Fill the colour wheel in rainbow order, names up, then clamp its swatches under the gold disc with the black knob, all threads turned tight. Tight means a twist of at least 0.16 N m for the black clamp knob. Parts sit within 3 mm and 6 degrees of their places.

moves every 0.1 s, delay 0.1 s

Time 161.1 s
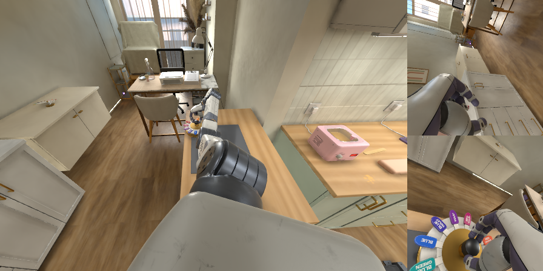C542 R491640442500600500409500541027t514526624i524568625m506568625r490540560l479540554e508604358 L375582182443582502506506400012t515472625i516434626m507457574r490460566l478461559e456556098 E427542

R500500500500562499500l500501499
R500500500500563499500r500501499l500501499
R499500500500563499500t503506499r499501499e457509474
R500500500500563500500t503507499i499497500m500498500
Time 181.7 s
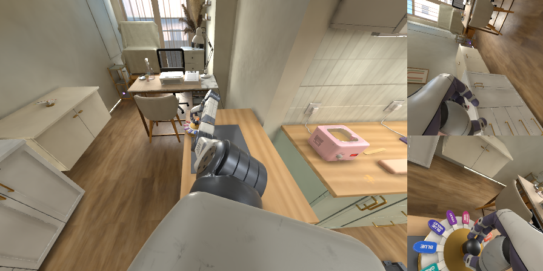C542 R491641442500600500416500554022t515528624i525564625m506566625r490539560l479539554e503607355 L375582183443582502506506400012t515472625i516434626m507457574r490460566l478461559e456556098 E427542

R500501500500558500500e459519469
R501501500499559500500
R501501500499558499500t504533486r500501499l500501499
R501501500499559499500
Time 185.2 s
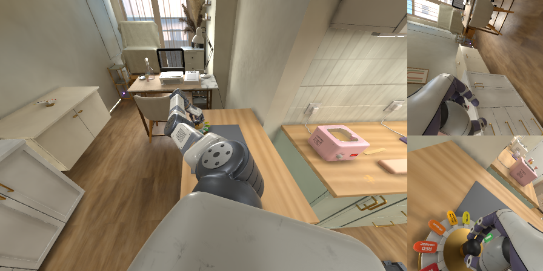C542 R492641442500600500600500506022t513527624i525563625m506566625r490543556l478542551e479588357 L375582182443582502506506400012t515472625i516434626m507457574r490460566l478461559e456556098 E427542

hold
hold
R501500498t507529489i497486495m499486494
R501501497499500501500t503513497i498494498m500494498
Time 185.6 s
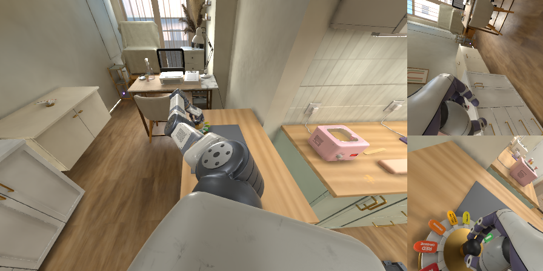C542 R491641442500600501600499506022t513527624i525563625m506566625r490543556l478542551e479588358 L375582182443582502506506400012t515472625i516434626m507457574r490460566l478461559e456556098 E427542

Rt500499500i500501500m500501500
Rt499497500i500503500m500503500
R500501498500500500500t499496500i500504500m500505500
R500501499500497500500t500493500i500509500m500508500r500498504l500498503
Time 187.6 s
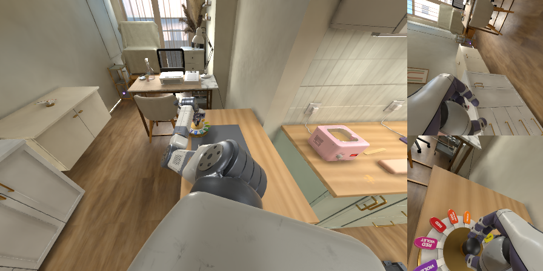C542 R491641442500600501544500590022t511529624i525566625m506566625r490540561l479539555e475611339 L375582183443582502506506400012t515472625i516434626m507457574r490460566l478461559e456556098 E427542

R501500500500521500500
R502500499500514500500t512533486r500501498l500501498
hold
Rt514533486m499484493r500501499
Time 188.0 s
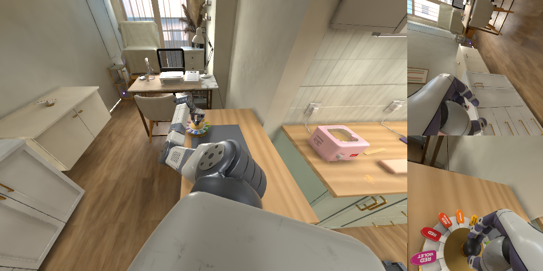C542 R491641442500600501565500576022t508529623i525565625m506567625r490541558l479539553e473608340 L375582182443582502506506400012t515472625i516434626m507457574r490460566l478461559e456556098 E427542

hold
Rt514532488i496485495m499485494l500501499
Rt506516496i498493498m500493498
Rt498500500i500499500m501501501l500500501
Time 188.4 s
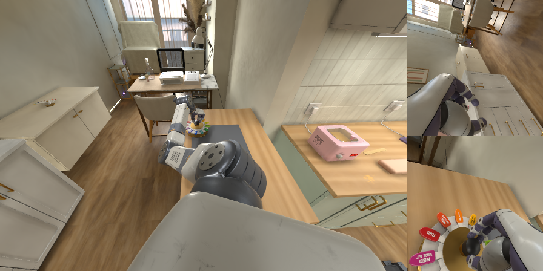C542 R492641442500600501566500575022t511529624i525565625m505565624r490541557l478540552e473608341 L375582183443582502506506400012t515472625i516434626m507457574r490460566l478461559e456556098 E427542

Rt498498500i500502500m501504501r500499500l500499501
Rt499496500i500504500m500505500
Rt501490500i500509500m500511500r500499502l500500502
Rt504490500i499509500m500507500r500498503l501500502
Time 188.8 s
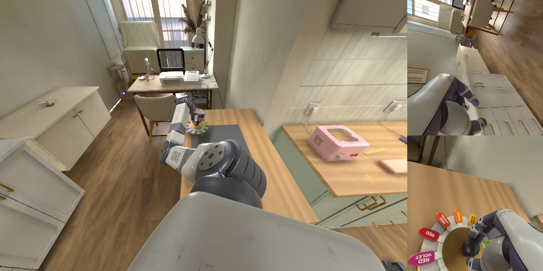C542 R492641441500600500566500575029t509525624i525569625m506570625r490541557l478540552e473608341 L375582182443582502506506400012t515472625i516434626m507457574r490460566l478461559e456556098 E427542

Rt505494500i499505500m500504500r500500506l501499505
Rt504499500r500500504l500500503
R499498500r500500503l500500503
R500491500t501501500r500500502l500500502
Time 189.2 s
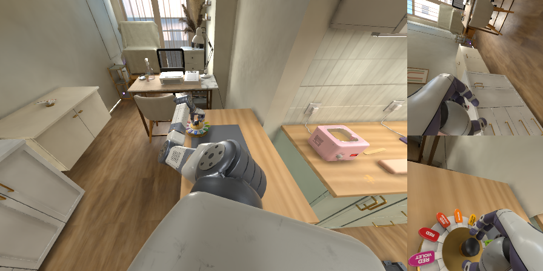C542 R492641441500600500566500575043t514517624i524576625m506576625r490540563l478540557e473608341 L375582182443582502506506400012t515472625i516434626m507457574r490460566l478461559e456556098 E427542

R500483500501500500500r500500502
R500476498503499500500r500500502
R500470495506497500500r500500502l501500501
R501463492510495499500
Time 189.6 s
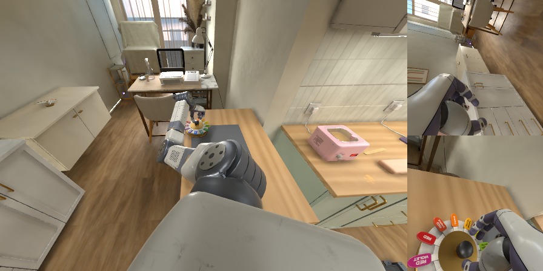C542 R492634441500600503566498575043t515518624i524576625m506576625r490540565l478539558e471607341 L375582182443582502506506400012t515472625i516434626m507457574r490460566l478461559e456556098 E427542

R501459489514494499500r500501501
R501458487516493499500
R502460486517493500500
R503461486517493500500
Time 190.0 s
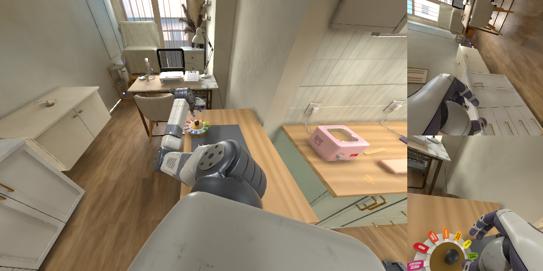C542 R492617437500597522559482579043t515518624i524576625m506576625r490540566l479540559e468610334 L375582183443582502506506400012t515472625i516434626m507457574r490460566l478461559e456556098 E427542

R502464487517493500500
R502468488516494501500
R502473489516494501500
R502482491515494501500
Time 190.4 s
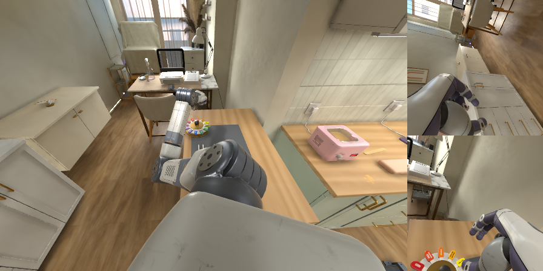C542 R493603433496589544552464578043t515518624i524576625m506576625r490540566l479540559e467615327 L375582183443582502506506400012t515472625i516434626m507457574r490460566l478461559e456556098 E427542

R502491494513494502500
R502498497
R501500499503499501500
hold
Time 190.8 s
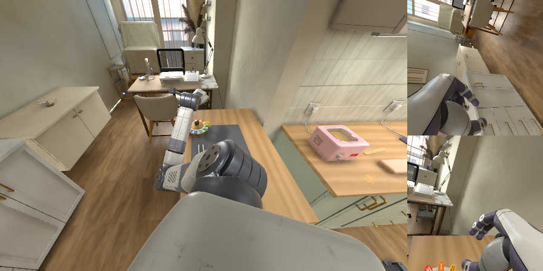C542 R493599431491582557547454575043t515518624i524576625m506576625r490540566l479540559e470621322 L375582183443582502506506400012t515472625i516434626m507457574r490460566l478461559e456556098 E427542

hold
hold
hold
hold
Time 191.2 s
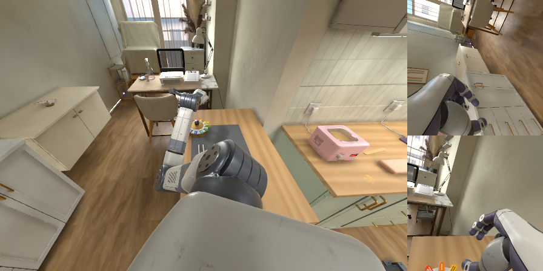C542 R493599431491582557548453574043t515518624i524576625m506576625r490540566l479540559e471621321 L375582183443582502506506400012t515472625i516434626m507457574r490460566l478461559e456556098 E427542

hold
hold
hold
hold
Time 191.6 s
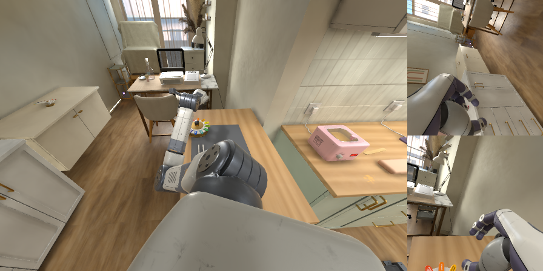C542 R493599431491582557548453574043t515518624i524576625m506576625r490540566l479540559e470621321 L375582182443582502506506400012t515472625i516434626m507457574r490460566l478461559e456556098 E427542

done
